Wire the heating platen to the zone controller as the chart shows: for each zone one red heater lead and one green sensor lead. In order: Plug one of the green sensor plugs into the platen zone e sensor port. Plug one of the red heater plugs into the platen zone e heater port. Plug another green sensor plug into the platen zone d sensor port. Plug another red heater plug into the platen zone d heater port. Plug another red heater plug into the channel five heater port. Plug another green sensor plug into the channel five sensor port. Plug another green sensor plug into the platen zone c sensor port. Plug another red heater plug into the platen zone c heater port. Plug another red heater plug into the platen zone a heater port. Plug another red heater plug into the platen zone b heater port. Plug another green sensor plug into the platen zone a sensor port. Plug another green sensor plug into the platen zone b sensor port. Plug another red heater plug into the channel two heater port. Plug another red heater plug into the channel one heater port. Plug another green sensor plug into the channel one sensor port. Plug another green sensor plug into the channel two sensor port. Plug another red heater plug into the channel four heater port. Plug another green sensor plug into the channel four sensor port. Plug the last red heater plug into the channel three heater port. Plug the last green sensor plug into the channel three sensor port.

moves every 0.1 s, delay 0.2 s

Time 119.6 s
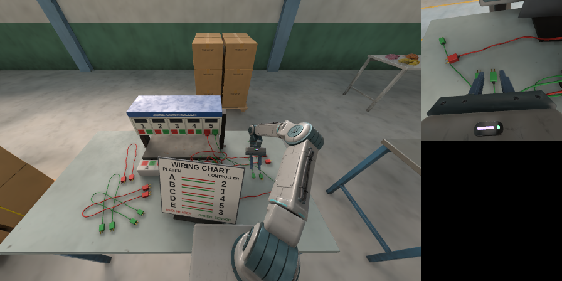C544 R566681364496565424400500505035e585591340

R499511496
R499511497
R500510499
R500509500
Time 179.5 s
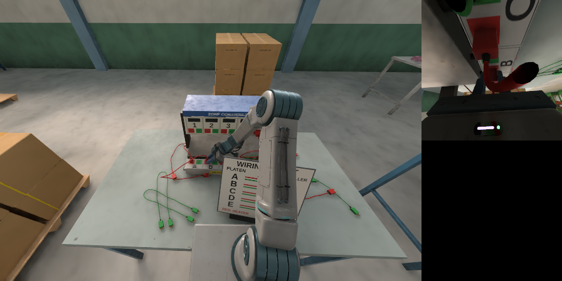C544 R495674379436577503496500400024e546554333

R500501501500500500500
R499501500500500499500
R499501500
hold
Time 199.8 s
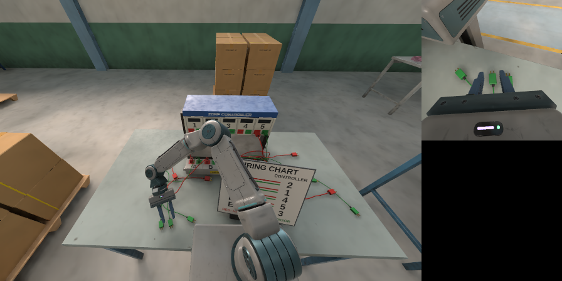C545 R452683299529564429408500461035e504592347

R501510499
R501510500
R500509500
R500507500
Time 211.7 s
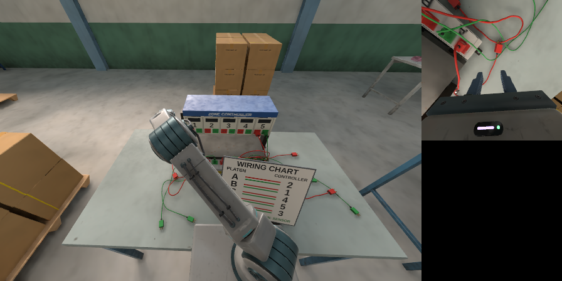C544 R444662374507596472421488440040e472570314

R502533477483508480500e488559518
R505523485489504485500e495542513
R504514491493502491500
R502506496497501496500
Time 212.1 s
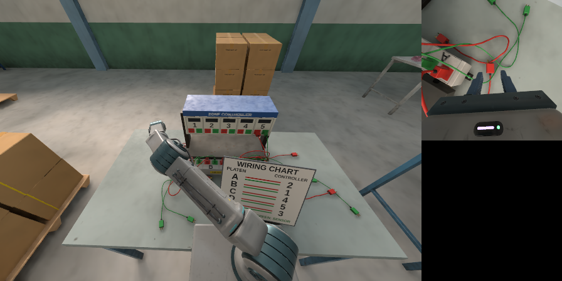C545 R443673366526583451413498450040e466595320

hold
hold
hold
hold
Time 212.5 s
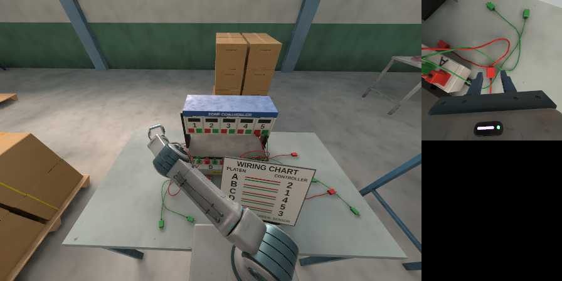C544 R444675365528581449413499451040e466598322

R502504498
R504510496500501500500
R507516495500502500500
R508520495500502500500
R507518495500502500500
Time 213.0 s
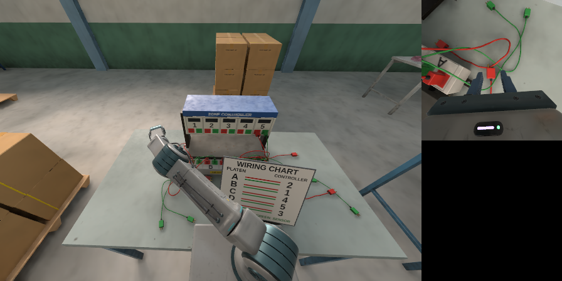C544 R445678364528581449412499452040e465598321

R504514497
R502512499
R501512500
R500511500
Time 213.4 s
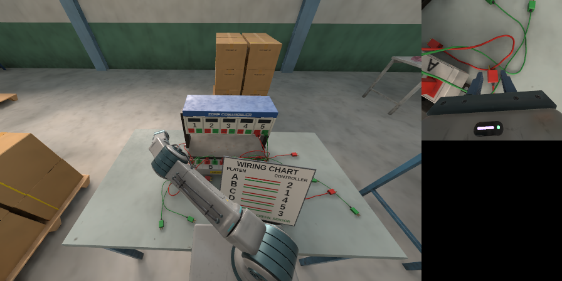C544 R447685362527581448411499454040e465600321

R500509500
R500507500
R500505500
R500502500500500500497
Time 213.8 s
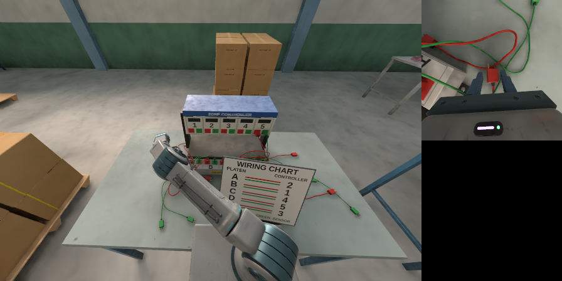C544 R447690362527581448411499454040e465603321

R500502500500500500490
R500502499500500500463
R499502499
R498501501
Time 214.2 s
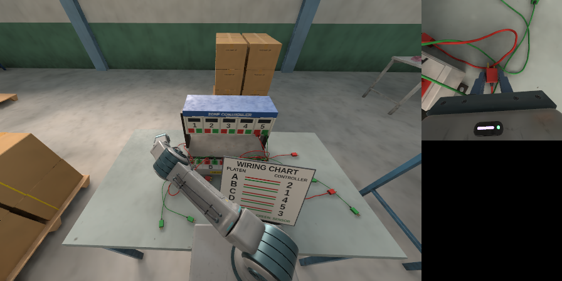C544 R447690362526581448411499453027e465603322

R497500504
R496500507
R496498508
R495495508
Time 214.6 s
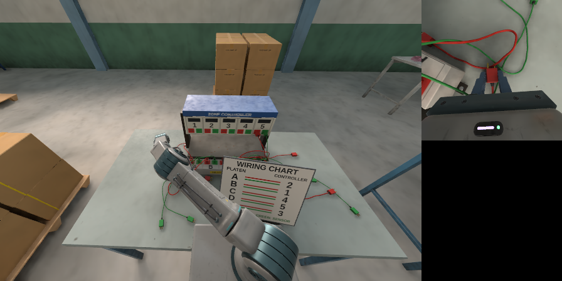C544 R446690363527581448411499454026e466605323

R496491508
R498485505
R500480501
R501477498
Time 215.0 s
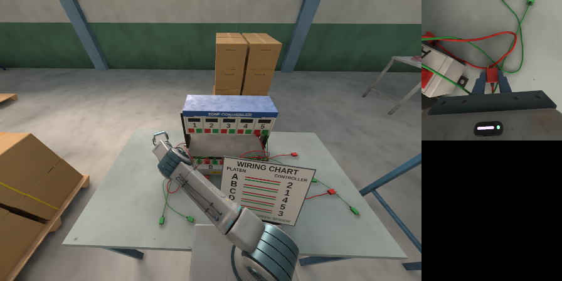C545 R444687367527581448411499454026e467606325

R502480497
R501488498
R501496499
hold
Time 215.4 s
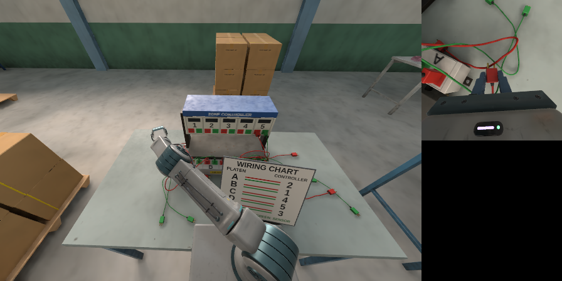C544 R445678366526581448411499454026e467600323

hold
hold
R499500501504502500500
R497500502509505501500
R493500502516509504500
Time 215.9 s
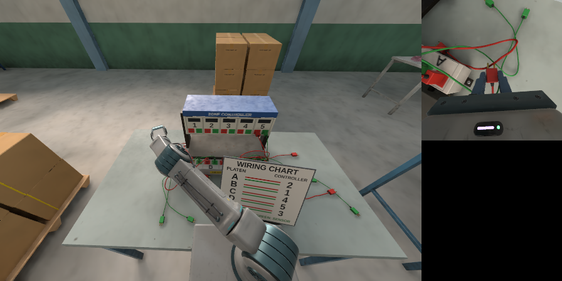C545 R445678366526581448411499454026e466599322

R490500503523513505500
R490499505528515506500
R490498506529516506500
R490497507530516506500
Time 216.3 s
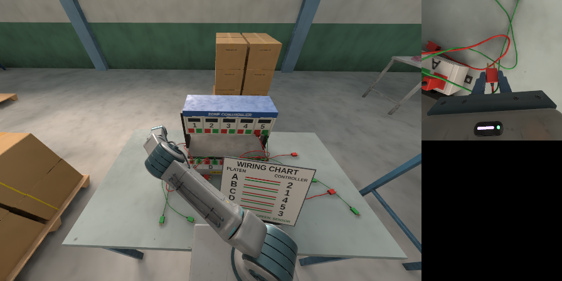C545 R441679367515594469405505469026e462584309

R490497507529516506500
R492496505526514505500
R494496505523512504500
R495498504517508503500
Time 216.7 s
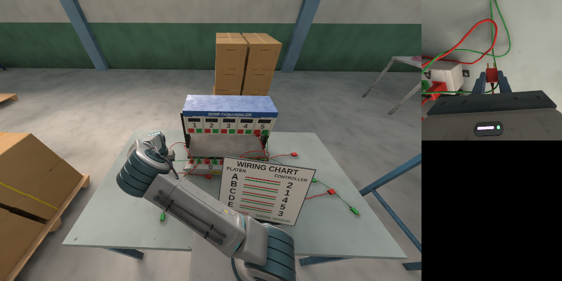C544 R437678370504599509400504496026e457574290

R497499502510505502500
R499499501
R499499500501501500500
R500500500
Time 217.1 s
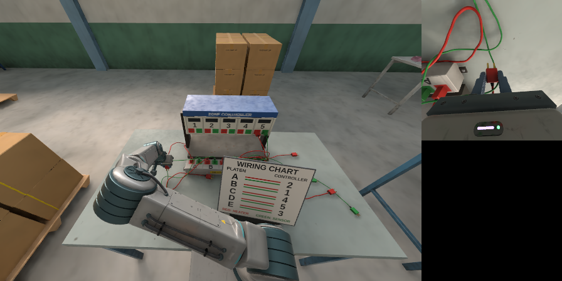C544 R436676371502595530400500507026e454574281

hold
hold
R498499500497505502500
R495497500494511504500
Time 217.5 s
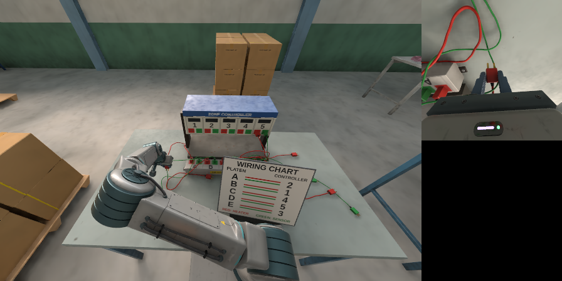C545 R436677371503595530400500508026e454574281

R493494502490519508500
R492491501487525511500
R492489500487528514500
R493488499488529517500
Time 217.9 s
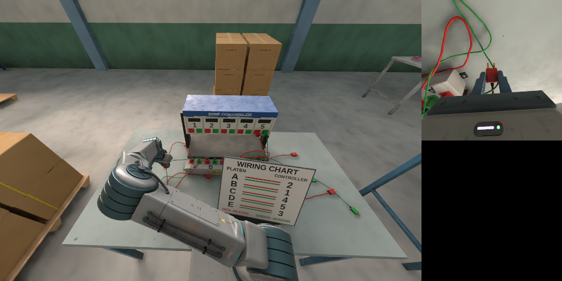C545 R433674372498599517407492535026e455575287

R494487499492529520500
R496485501495528521500
R496484501499528521500
R497483503501529521500
